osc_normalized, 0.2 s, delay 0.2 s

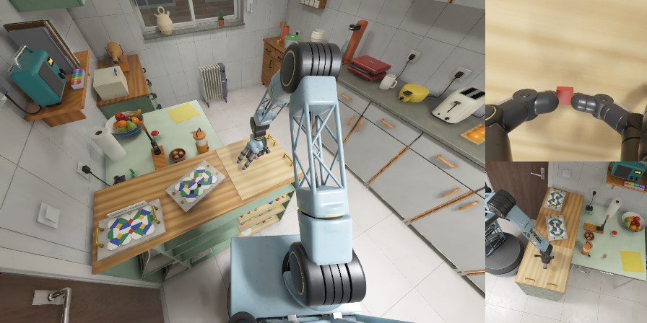R 716 85 50, 0 0 -100, -52 85 0, 13, tips 0 -21 158, 30 112 167, 0 16 160, -30 113 166. Base. Camera 16 200 907, 62 -3 -79, -4 -100 0

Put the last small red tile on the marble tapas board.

[-0.159, 0.309, 0.004, -0.002, 0.008, 0.243, 1.00, 0.000, 0.000, 0.000, 0.000, 0.000, 0.000, 0.000, 0.000, 0.000, 0.000, 0.000, 0.000, 0.000, 0.000, 0.000]
